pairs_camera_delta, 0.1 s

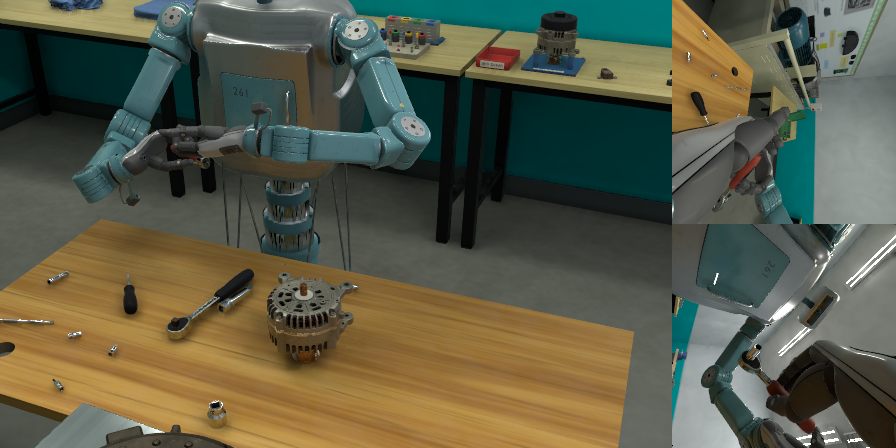R -310 -147 1672, 93 17 -34, 26 -94 23, 13, tips 18 31 124, 19 59 125, 4 59 124. L -286 -216 1559, -61 -68 41, 74 -67 0, 0, tips 65 -96 79, 23 -81 105, 5 -84 111. Base. Camera 958, -1 -87 -48

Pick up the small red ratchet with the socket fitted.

R: position x=+0 y=+0 z=+0 grip=-13 thumb thumb_x=+1 thumb_y=+27 thumb_z=-10 index index_x=+0 index_y=-18 index_z=-8 middle middle_x=+1 middle_y=-8 middle_z=-4 | L: position x=-40 y=-6 z=+18 rotation rx=+0.0 ry=+0.0 rz=-0.1 thumb thumb_x=+0 thumb_y=+0 thumb_z=+0 index index_x=+0 index_y=+0 index_z=+0 middle middle_x=+0 middle_y=+0 middle_z=+0 | base forward=+0 left=+0 turn_left=+0.0
